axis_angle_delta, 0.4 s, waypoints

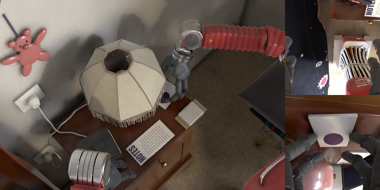R 679 -89 692, -8 58 -81, -99 -14 0, 51, tips 18 -32 147, 18 35 146, -18 24 146, -18 -24 145. L 522 268 909, 0 0 -100, 0 -100 0, 126, tips 18 74 147, 18 -74 147, -18 -74 147, -18 74 147. Camera 275 285 1941, 33 -23 -91, -69 -72 -6

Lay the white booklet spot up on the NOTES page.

right position: 0.0 -0.2 1.3; gripper: 2.7; thumb: 0.1 1.0 -0.2; index: 0.0 -1.2 -0.2; middle: 0.0 -0.5 -0.1; ring: 0.0 0.6 -0.1
left position: 0.0 0.0 0.0
